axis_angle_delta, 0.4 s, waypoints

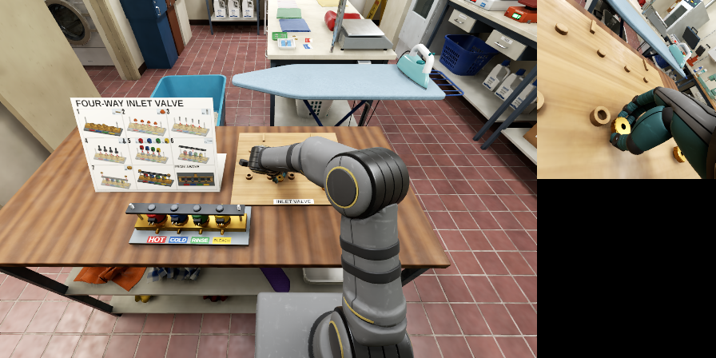R 538 127 883, 3 -2 -100, 83 -56 3, 22, tips 13 23 104, 20 57 105, 5 58 105. Base. Camera 17 160 1480, 65 0 -76, 1 -100 0

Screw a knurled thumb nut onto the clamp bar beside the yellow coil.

position: -1.6 0.6 2.9; rotation: -0.01 0.00 1.00 6.1; gripper: 0.7; thumb: 0.1 1.5 -0.4; index: -0.1 -0.9 -0.2; middle: 0.0 -1.0 -0.3
base: 0.0 0.0 0.0
